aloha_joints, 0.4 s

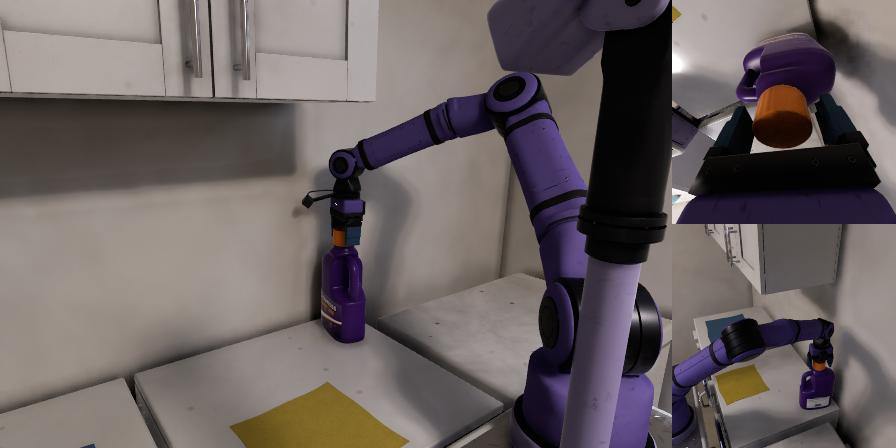R joints -139 -48 -122 91 -44 65 131, 890 -131 267, 1 1 -100, 97 -24 1, 80. Camera -30 569 584, 79 -57 -24, -59 -81 1
[-2.421, -0.834, -2.130, 1.591, -0.761, 1.135, 2.284, 0.85]

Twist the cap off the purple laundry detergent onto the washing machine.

[-2.423, -0.837, -2.130, 1.588, -0.761, 1.137, 2.281, 0.43]
